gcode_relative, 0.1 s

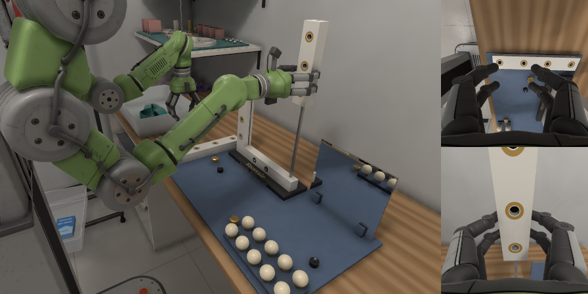R 631 -127 1188, 100 2 1, 2 -100 1, 42, tips 19 -29 145, 18 30 146, -18 30 146, -18 -29 145. L 434 261 974, 0 0 -100, 100 0 0, 54, tips 18 35 147, 18 -35 147, -18 -36 147, -18 35 146. Base. Camera 40 -646 1391, 46 74 -50, 86 -52 2

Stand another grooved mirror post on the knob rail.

T1 G91 G1 X0.1 Y0.0 Z-5.8 A0.0 B0.0 C0.0 S27.6
T2 G91 G1 X0.0 Y0.0 Z0.0 A0.0 B0.0 C0.0 S54.1
